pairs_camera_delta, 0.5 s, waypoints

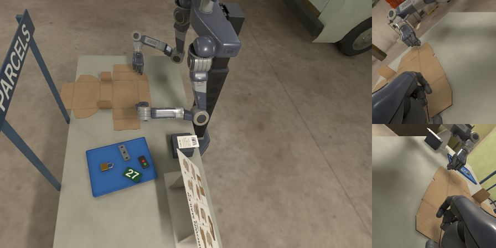R -320 -365 1581, -12 69 72, 19 73 -66, 29, tips 16 17 107, 16 77 107, 6 43 74, -10 40 66, -21 39 59. L -252 -61 1374, -17 46 87, 16 89 -44, 28, tips 16 -17 107, 16 -77 108, 6 -44 74, -10 -40 66, -22 -39 60. Base. Camera 1117, 15 -58 -80

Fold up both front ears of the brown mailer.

R: position x=+0 y=+13 z=+7 rotation rx=+0.0 ry=-0.1 rz=+0.0 grip=+1 thumb thumb_x=-1 thumb_y=+0 thumb_z=+0 index index_x=+0 index_y=+0 index_z=+0 middle middle_x=+0 middle_y=+0 middle_z=+0 ring ring_x=+0 ring_y=+0 ring_z=+0 little little_x=+0 little_y=+0 little_z=+0 | L: position x=-3 y=+3 z=+14 rotation rx=+0.0 ry=+0.0 rz=+0.1 grip=+1 thumb thumb_x=+0 thumb_y=+0 thumb_z=+0 index index_x=+0 index_y=+0 index_z=+0 middle middle_x=+0 middle_y=+0 middle_z=+0 ring ring_x=+0 ring_y=+0 ring_z=+0 little little_x=+1 little_y=+0 little_z=+0 | base forward=+0 left=+0 turn_left=+0.0
